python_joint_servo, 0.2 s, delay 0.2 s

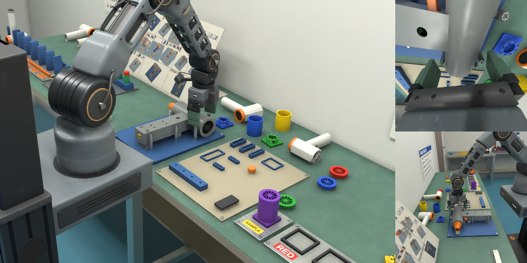R joints -8 42 100 0 37 -96, 531 62 73, 2 0 -100, 97 24 2, 93. Torso joints 538. Base. Camera -518 -899 787, 64 60 -48, 70 -72 4
arm.servo_j([-0.132, 0.733, 1.748, -0.004, 0.642, -1.681])
arm.gripper.move(0.093)
torso.move(0.538)
base.move(0.000, 0.000, 0.000)

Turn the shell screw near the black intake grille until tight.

arm.servo_j([-0.125, 0.708, 1.803, -0.004, 0.611, -1.690])
base.move(0.000, 0.000, 0.001)
